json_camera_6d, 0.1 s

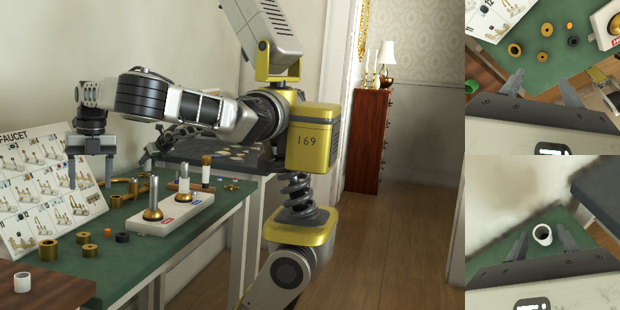R -353 27 2052, -59 52 62, 67 -11 73, 55. L -335 66 1163, -6 98 20, 92 -2 39, 70. Base. Camera 502, 6 -98 -20
{"right": {"position": [-0.353, 0.027, 2.052], "rotation": [-0.452, -0.845, 0.285, 0.671, -0.112, 0.733], "gripper": 0.055}, "left": {"position": [-0.335, 0.066, 1.163], "rotation": [-0.384, -0.210, 0.899, 0.921, -0.019, 0.389], "gripper": 0.070}, "base": [0.000, 0.000, 0.000]}

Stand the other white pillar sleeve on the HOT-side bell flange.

{"right": {"position": [-0.353, 0.026, 2.054], "rotation": [-0.452, -0.845, 0.285, 0.671, -0.112, 0.733], "gripper": 0.055}, "left": {"position": [-0.335, 0.066, 1.163], "rotation": [-0.384, -0.209, 0.899, 0.921, -0.019, 0.389], "gripper": 0.070}, "base": [0.000, 0.000, 0.000]}
